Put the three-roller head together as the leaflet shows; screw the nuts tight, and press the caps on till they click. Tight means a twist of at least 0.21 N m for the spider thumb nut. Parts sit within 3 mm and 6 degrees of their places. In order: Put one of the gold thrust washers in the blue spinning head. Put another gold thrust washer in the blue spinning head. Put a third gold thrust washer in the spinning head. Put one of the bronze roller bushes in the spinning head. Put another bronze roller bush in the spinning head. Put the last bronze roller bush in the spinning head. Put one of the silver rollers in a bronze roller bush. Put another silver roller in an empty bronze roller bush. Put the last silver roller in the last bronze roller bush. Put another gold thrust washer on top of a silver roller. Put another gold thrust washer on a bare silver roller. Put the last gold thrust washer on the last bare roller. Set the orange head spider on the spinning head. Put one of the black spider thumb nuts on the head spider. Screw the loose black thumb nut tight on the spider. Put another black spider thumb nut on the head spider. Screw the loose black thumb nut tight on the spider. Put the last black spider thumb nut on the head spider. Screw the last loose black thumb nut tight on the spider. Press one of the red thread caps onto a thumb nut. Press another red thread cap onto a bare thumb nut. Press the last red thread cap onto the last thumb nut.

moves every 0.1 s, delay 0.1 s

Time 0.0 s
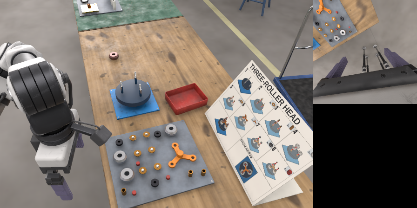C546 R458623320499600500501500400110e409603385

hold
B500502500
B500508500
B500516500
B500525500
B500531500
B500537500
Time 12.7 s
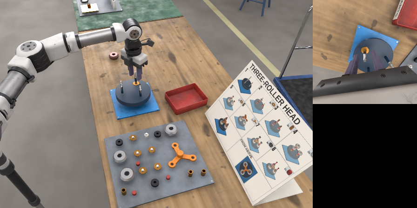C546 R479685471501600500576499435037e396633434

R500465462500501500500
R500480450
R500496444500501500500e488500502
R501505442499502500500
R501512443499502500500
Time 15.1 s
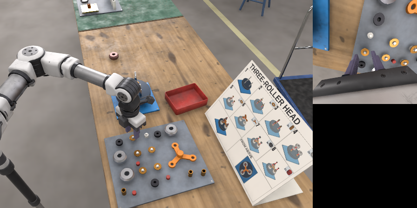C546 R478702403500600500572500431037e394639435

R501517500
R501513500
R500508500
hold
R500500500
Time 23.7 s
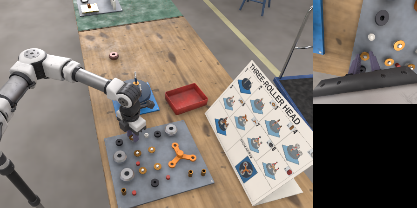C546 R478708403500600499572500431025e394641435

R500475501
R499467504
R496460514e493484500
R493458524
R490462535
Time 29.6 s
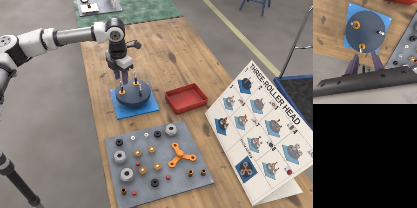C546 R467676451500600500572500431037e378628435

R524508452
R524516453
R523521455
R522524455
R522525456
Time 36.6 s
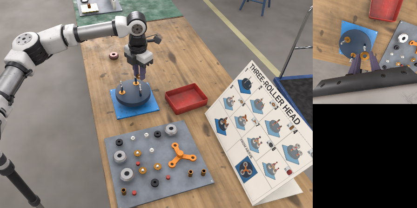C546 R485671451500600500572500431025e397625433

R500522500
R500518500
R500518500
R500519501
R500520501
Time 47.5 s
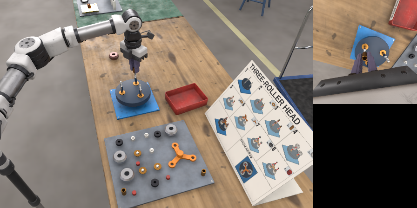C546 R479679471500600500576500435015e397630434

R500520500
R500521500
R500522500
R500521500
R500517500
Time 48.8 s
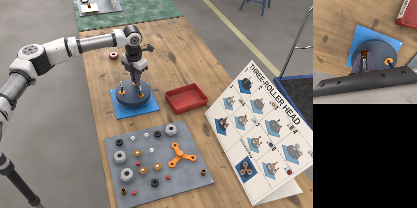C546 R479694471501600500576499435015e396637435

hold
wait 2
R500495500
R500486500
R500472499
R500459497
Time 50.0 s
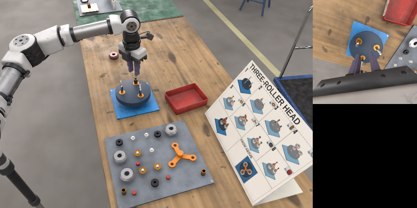C546 R478674460501600500576499435025e392627434

R499503441499501500500
R499507441499501500500e493505501
R499510441e498506501
R499512442e501506501
R499514442499501500500
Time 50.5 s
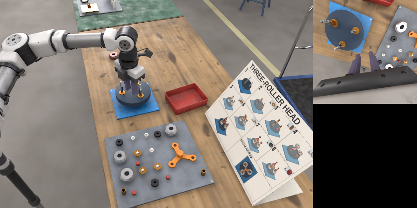C546 R477675431500600500575500434025e388627435

R499516442
R499517443499502500500
R499517444
R498517444
R498517444500501500500
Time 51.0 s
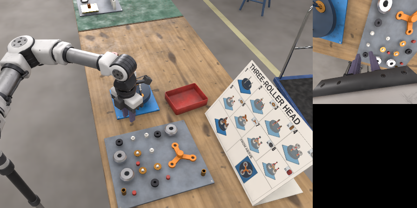C546 R476682403500600500574500432025e392629435

R499517444
R499518443
R499517443499501500500
R499517444
R499516444499501500500
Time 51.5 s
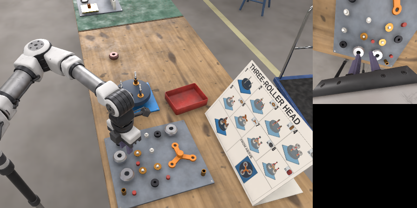C546 R475691375500600500573500432025e406631432

R499516447
R499514454500501500500e536509486
R499511464
R499507474
R499504485
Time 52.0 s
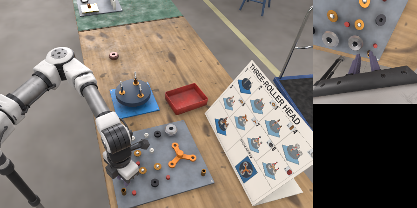C546 R474698351499600500572501431025e424634425

hold
hold
R500500500
hold
hold
hold
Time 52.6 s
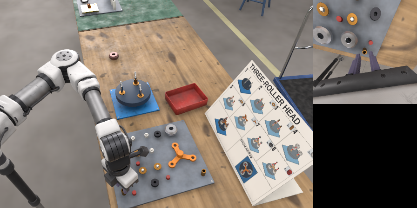C546 R474699347499600500572500431025e427635424

hold
R500505500
R500512500
R501518501
R501519501
R500516501
R500511500
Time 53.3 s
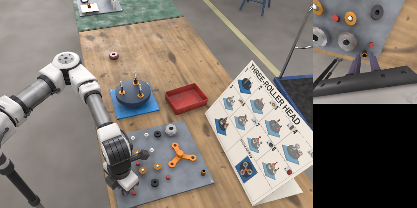C546 R474705347499600500572501431025e427638424

R500506500
R500502500
hold
R500500500500500500483
R500500500
hold
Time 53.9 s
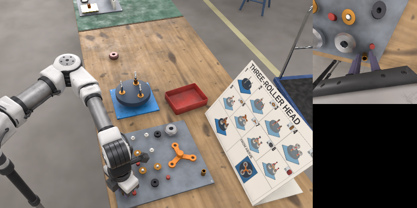C546 R474708347499600500572500431025e428639424

hold
hold
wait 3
R500493500
R500485500
R500473503
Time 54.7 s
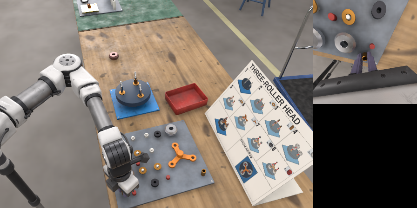C546 R474708347499600500572500431015e428639424

R499466507
R498463521e479485510
R496467536
R495475548
R495483553
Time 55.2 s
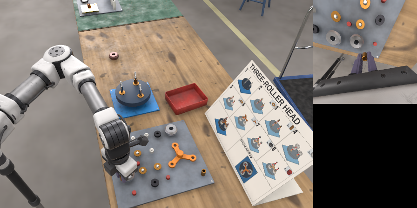C546 R473692355500600500572500431015e420632427

R494487554
R494487555
R495487555
R495487555
R494488555
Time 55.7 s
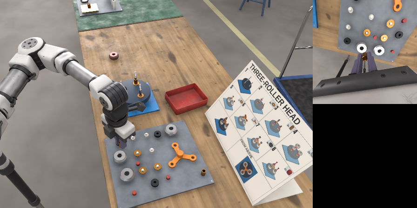C546 R471685382500600499572500430015e397630434

R494488555
R495487555
R495487554
R495487554
R494487555
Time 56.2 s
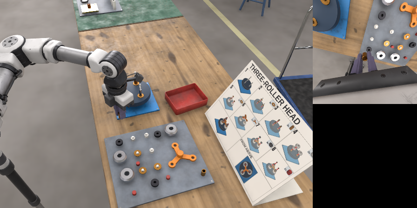C546 R469678409500600499572500430015e383629435

R494487555
R495489555
R495491555
R495493554
R495495549
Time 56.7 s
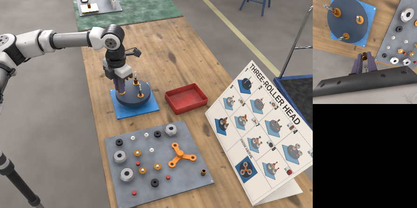C546 R466672436500600499572499430015e377627435

R496497541
R497499529
R498500519
R499500509
R500500503
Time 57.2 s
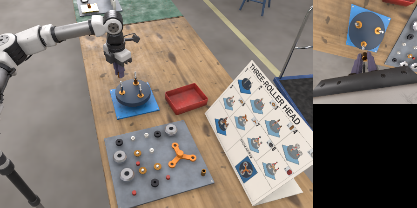C546 R465671455500600500572500431015e378627435

hold
hold
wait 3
R500508500
R500516500
R500520500
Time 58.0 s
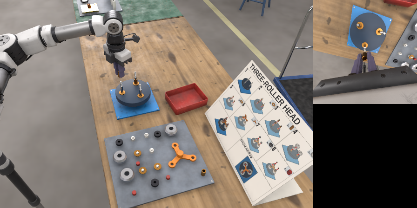C546 R464673456500600500572500430015e378627435

R500517500
R500517500
R500519500
R500520500
R500519500
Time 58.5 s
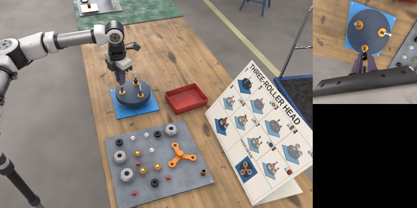C546 R465682456500600500572500430015e377632435

R499521500
R500523500e498515502
R500521500
R500517500
R499509500
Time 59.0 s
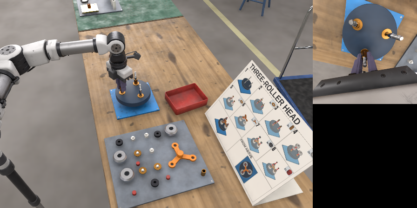C546 R465693456500600500572500431015e377638436

hold
hold
R500500500500500500515
R500500500500500500510
hold
hold
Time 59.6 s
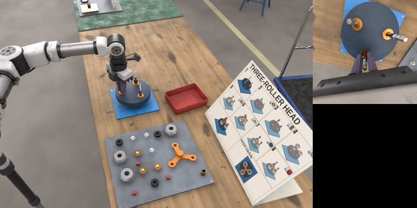C546 R465694456500600500572500430022e376639435

R500498500
R500491500
R500481500
R501466499500500500505
R504456495
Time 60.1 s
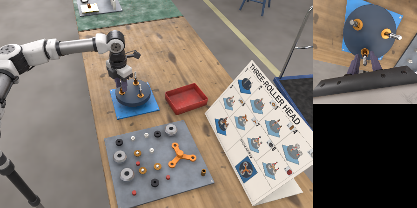C546 R464689456500600500572500430025e376638435

R513457484
R524466473
R533480463
R536493459
R537502457
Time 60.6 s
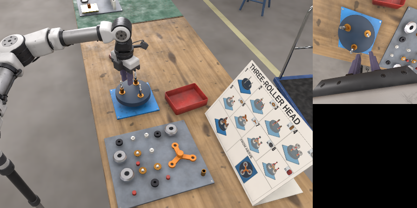C546 R474673444500600500572500430025e384628435

R538507457
R538510457
R537512458
R536514459
R537515459
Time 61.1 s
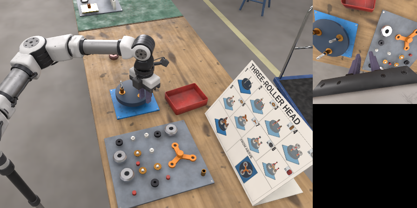C546 R493677423500600500572500430025e402628433

R537516458
R537516458
R536516458
R536516459
R536516459
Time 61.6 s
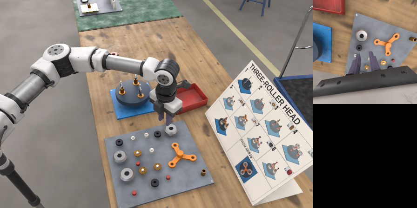C546 R511685402500600500572500430025e422631426

R536516459
R537515458
R536515458
R536515458
R535515459
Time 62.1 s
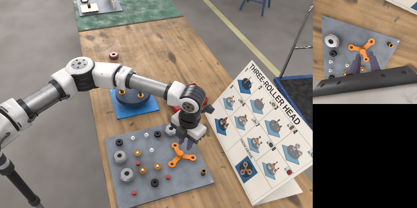C546 R529693381499600500572500431025e442635413

R532514464
R527512470
R520508478
R513505485
R506502493
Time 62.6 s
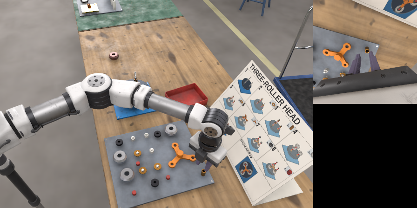C546 R542699365500600500572500431025e457638397

R502501498
hold
hold
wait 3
R500505501
R500511502
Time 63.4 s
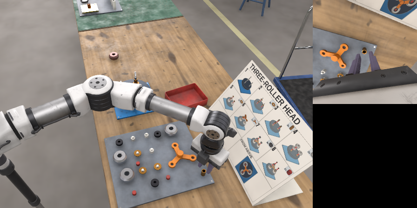C546 R543699365500600500572500431025e458638395

R500518502
R500520501
R500518500
R500512500
R500505500
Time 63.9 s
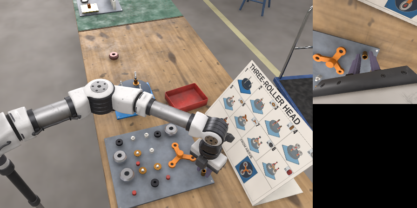C546 R543707365500600500572500431025e458642395

hold
hold
R500500500500500500483
hold
hold
hold
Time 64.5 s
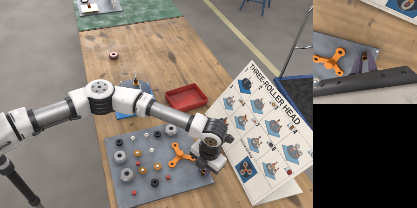C546 R543708365500600500572500431015e458643395

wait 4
R500493500
R500485500
R498471503
R494462508
R486461520e486485519
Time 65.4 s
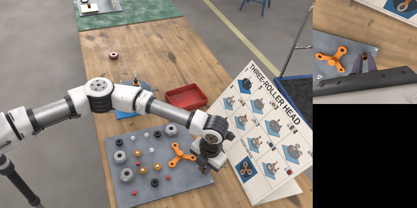C546 R543703365500600500572500430015e458640395

R477468533e477487529
R471477543e470491535
R468482546
R467486547
R467486547
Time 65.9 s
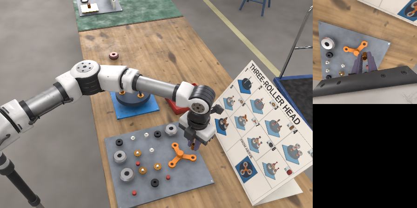C546 R532688382501600500572500430015e446634410

R467486548
R467486548
R467486547
R468486547
R468486547
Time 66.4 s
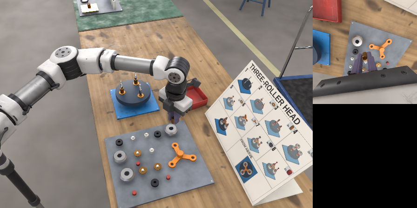C546 R516681405501600500572500430015e427630423

R467486547
R467486547
R467487548
R467489548
R467492547
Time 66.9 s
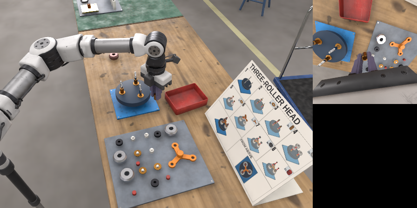C546 R500674429501600500572499430015e410627431

R471494542
R475496537
R482498527
R488500517
R494500508
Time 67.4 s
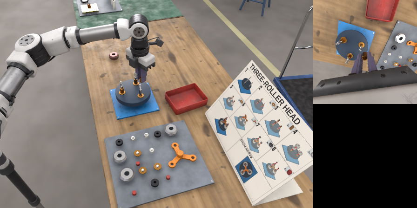C546 R486671449500600500572499430015e398626433

R498500503
hold
hold
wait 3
R500508500
R500516500
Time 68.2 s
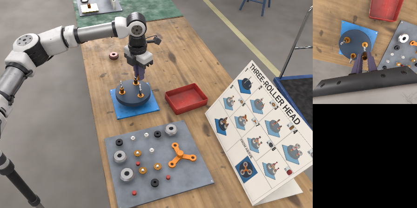C546 R485671451500600500572500430015e397626434

R500519500
R500517500
R500517500
R500519500
R500519500
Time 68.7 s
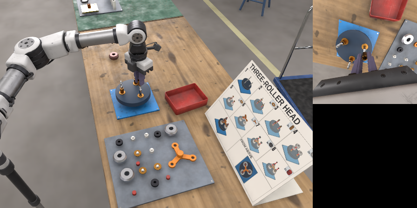C546 R485679451500600500572500430015e396630434

R499519501
R499520500
R500522500
R500521500
R500517500
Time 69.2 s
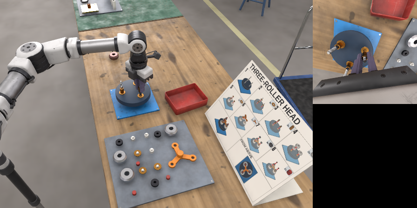C546 R485689451501600500572500430015e396635435

R499510500
hold
hold
hold
R499500500500500500514
R499500500500500500510
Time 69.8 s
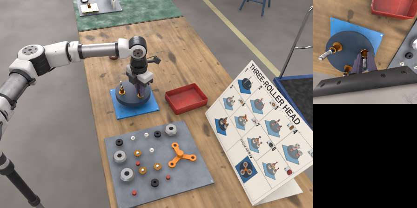C546 R485694451501600500572499430015e396638435

hold
hold
R500494500
R501485500
R501471499
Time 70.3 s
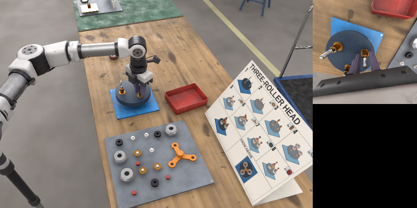C546 R484693451501600500572500430025e395637435

R502458497
R509454489500500500536e512480497
R520462476
R530482464
R534504459
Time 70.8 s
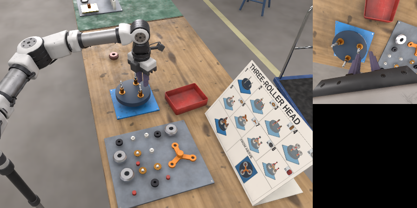C546 R490674445501600500572499431025e399629434

R534521459
R532530461
R531534463
R531537464
R529536467
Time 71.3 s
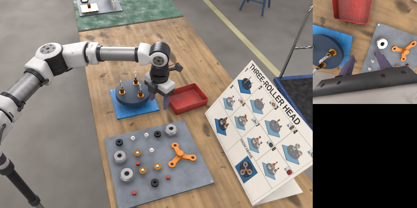C546 R506686425500600500572500430061e414633430

R525532470
R519524476
R513517483
R508509491
hold
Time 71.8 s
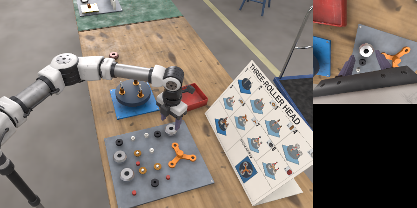C546 R516699413500600500572500430061e426639425

R501501499
hold
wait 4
R500506500
R500513500
R500520500
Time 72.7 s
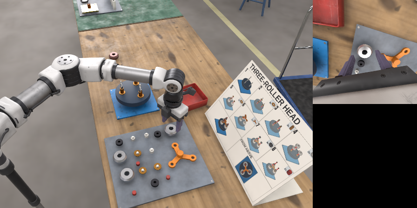C546 R516701412500600500572500430061e427640424

R500521501
R500518501
R500513500
R501507500
hold
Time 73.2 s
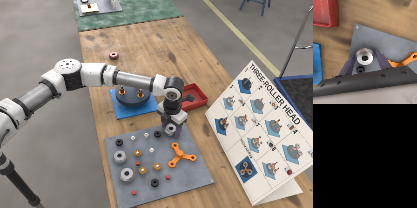C546 R516709412500600500572500430061e427644424

R500500500
R499500500500500500479
hold
R500500500
hold
hold
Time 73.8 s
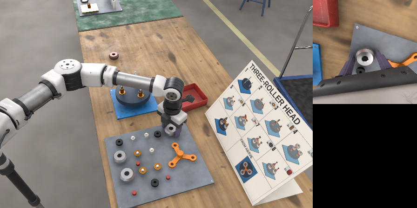C546 R516710412500600500572500430057e427645424

hold
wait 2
R500493500
R500486500
R499473501
R497463504
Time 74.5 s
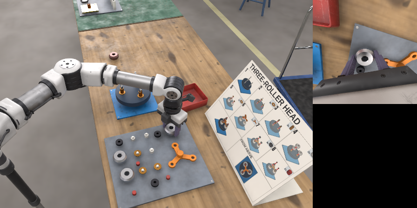C546 R516707412500600500572500430051e427644424

R491456514
R485456523
R479461533500499501500
R476466537
R474470540500499500500e474491510
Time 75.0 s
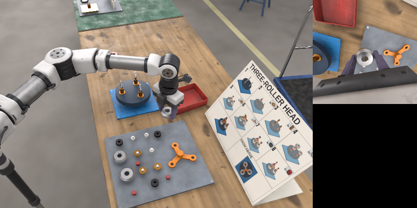C546 R511688420500600500572500431051e421634427

R473473541500499500500e474493509
R472477542500498500500e476490507
R471480543500498500500e476489506
R470485545500498500500
R470488545500498500500
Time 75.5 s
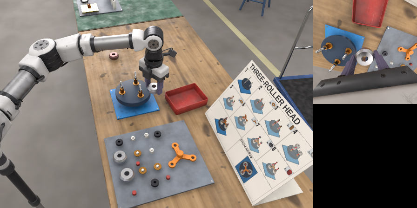C546 R498676441500600500574500433051e409629431

R470495546
R471497545500498500500
R473499540
R477499534
R484499524
